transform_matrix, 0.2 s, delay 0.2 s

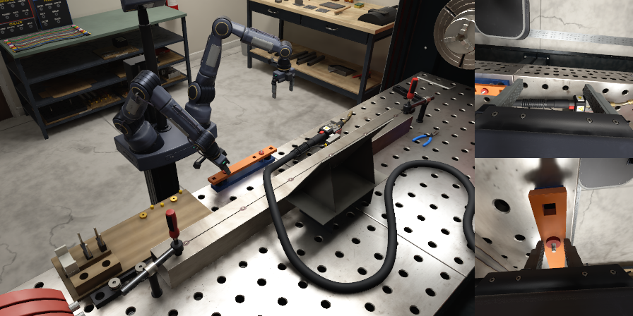R 417 38 931, 0 44 -90, -100 -1 0, 35. L 278 531 1099, 0 0 -100, 0 100 0, 110. Base. Camera 1516 -765 1988, -63 50 -59, 64 77 -2
right matrix: 0.008 -1.000 -0.004 0.417 -0.899 -0.009 0.438 0.038 -0.438 0.000 -0.899 0.931; gripper: 0.035
left matrix: -1.000 0.001 0.003 0.278 0.001 1.000 -0.002 0.531 -0.003 -0.002 -1.000 1.099; gripper: 0.110
base: 0.000 0.000 0.000

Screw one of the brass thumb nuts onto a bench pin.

right matrix: 0.007 -1.000 -0.004 0.415 -0.913 -0.008 0.407 0.009 -0.407 0.000 -0.913 0.956
left matrix: -1.000 0.002 0.003 0.278 0.002 1.000 -0.003 0.530 -0.003 -0.003 -1.000 1.099
